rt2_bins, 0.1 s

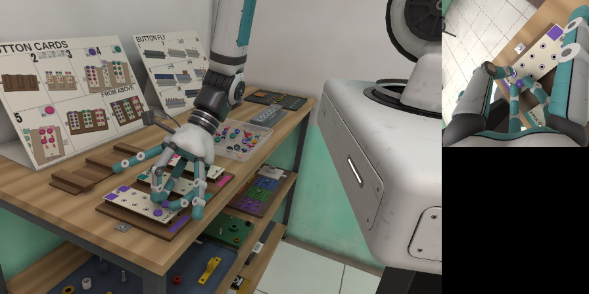R 414 -91 47, 32 56 -76, -38 -66 -64, 26, tips 0 -20 146, 108 -35 134, 14 16 146, -15 17 146, -103 -34 137. Base. Camera 264 410 393, 9 -91 -41, -99 -13 8

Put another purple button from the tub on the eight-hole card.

0 128 128 128 128 128 128 217 128 128 128 128 128 128 128 128 128 128 128 128 127 128 127 128 128 128
